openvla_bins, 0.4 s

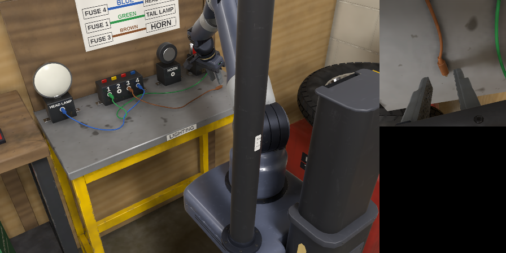R 105 -187 1412, 32 61 73, -68 -39 62, 32. Base. Camera 1541, -4 -83 -56

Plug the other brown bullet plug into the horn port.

129 130 131 128 128 128 75 128 128 128
